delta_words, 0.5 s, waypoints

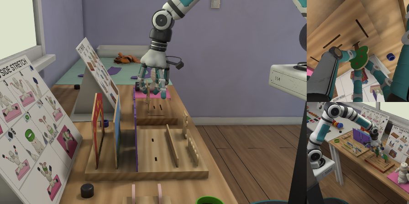R -7 287 1075, -17 99 -2, -98 -17 -7, 25, tips 0 -20 147, 112 -36 129, 12 17 147, -12 17 147, -112 -36 129. Base. Camera 399, 1 30 96, 100 -2 0

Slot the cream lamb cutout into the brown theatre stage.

R right 14 up 48 near 27 tipaway 0 close 1t500499499i500500500m500500500r500500500l500500500 B500500500
